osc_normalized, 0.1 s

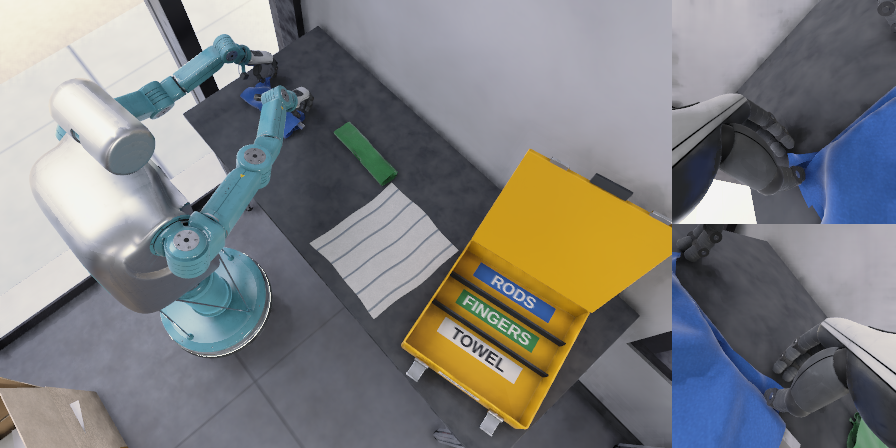R 661 83 17, 3 1 -100, 98 19 3, 21, tips 15 29 124, 21 65 125, 4 65 125. L 673 281 19, 0 0 -100, -99 11 0, 25, tips 15 -27 124, 21 -67 125, 4 -67 126. Base. Camera 115 -754 1339, 24 31 -92, 73 -69 -4

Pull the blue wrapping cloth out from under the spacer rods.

[0.000, 0.000, -0.005, 0.000, 0.000, 0.000, 0.55, 0.000, 0.000, 0.000, 0.000, 0.000, 0.000, 0.000, 0.000, 0.000, 0.000, 0.000, -0.004, 0.000, 0.000, 0.000, 0.47, 0.000, 0.000, 0.000, 0.000, 0.000, 0.000, 0.000, 0.000, 0.000, 0.000, 0.000, 0.000]
